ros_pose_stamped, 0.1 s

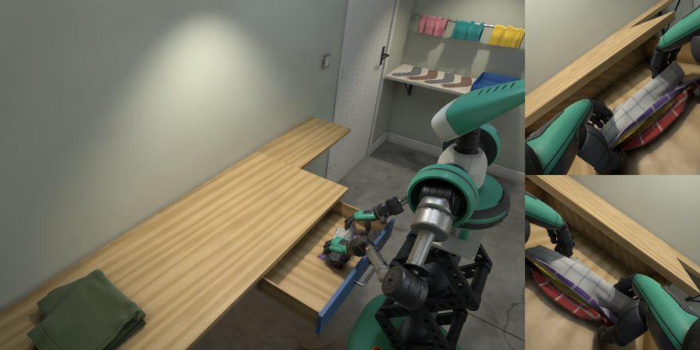R 328 18 773, 10 16 -98, 98 14 12, 57, tips 15 10 125, 21 83 125, 4 83 126, -13 83 122, -28 85 109. L 331 180 770, 14 -15 -98, -97 16 -16, 57, tips 15 -10 125, 21 -83 125, 4 -83 125, -12 -83 121, -28 -86 109. Base. Camera -80 1282 1924, 49 -67 -56, -80 -60 1
right_pose: {position: {x: 0.3283, y: 0.0177, z: 0.7728}, orientation: {x: -0.651, y: -0.753, z: -0.093, w: 0.012}}
right_gripper: {position: 0.0574}
right_thumb: {thumb_x: 0.0153, thumb_y: 0.0103, thumb_z: 0.1247}
right_index: {index_x: 0.0210, index_y: 0.0829, index_z: 0.1254}
right_middle: {middle_x: 0.0040, middle_y: 0.0827, middle_z: 0.1256}
right_ring: {ring_x: -0.0129, ring_y: 0.0833, ring_z: 0.1219}
right_little: {little_x: -0.0280, little_y: 0.0855, little_z: 0.1090}
left_pose: {position: {x: 0.3307, y: 0.1796, z: 0.7698}, orientation: {x: -0.641, y: 0.760, z: -0.104, w: 0.004}}
left_gripper: {position: 0.0575}
left_thumb: {thumb_x: 0.0150, thumb_y: -0.0101, thumb_z: 0.1246}
left_index: {index_x: 0.0209, index_y: -0.0825, index_z: 0.1251}
left_middle: {middle_x: 0.0039, middle_y: -0.0826, middle_z: 0.1249}
left_ring: {ring_x: -0.0123, ring_y: -0.0832, ring_z: 0.1214}
left_little: {little_x: -0.0278, little_y: -0.0856, little_z: 0.1089}
base: {forward: 0.0000, left: 0.0000, turn_left: 0.000}

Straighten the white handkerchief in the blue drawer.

right_pose: {position: {x: 0.3261, y: 0.0178, z: 0.7735}, orientation: {x: -0.652, y: -0.753, z: -0.088, w: 0.019}}
right_gripper: {position: 0.0571}
right_thumb: {thumb_x: 0.0155, thumb_y: 0.0105, thumb_z: 0.1247}
right_index: {index_x: 0.0213, index_y: 0.0832, index_z: 0.1258}
right_middle: {middle_x: 0.0041, middle_y: 0.0829, middle_z: 0.1256}
right_ring: {ring_x: -0.0130, ring_y: 0.0835, ring_z: 0.1220}
right_little: {little_x: -0.0280, little_y: 0.0857, little_z: 0.1090}
left_pose: {position: {x: 0.3292, y: 0.1795, z: 0.7704}, orientation: {x: -0.642, y: 0.760, z: -0.099, w: -0.001}}
left_gripper: {position: 0.0569}
left_thumb: {thumb_x: 0.0150, thumb_y: -0.0109, thumb_z: 0.1245}
left_index: {index_x: 0.0210, index_y: -0.0828, index_z: 0.1248}
left_middle: {middle_x: 0.0040, middle_y: -0.0829, middle_z: 0.1245}
left_ring: {ring_x: -0.0126, ring_y: -0.0826, ring_z: 0.1213}
left_little: {little_x: -0.0278, little_y: -0.0857, little_z: 0.1088}
base: {forward: 0.0000, left: 0.0001, turn_left: 0.000}
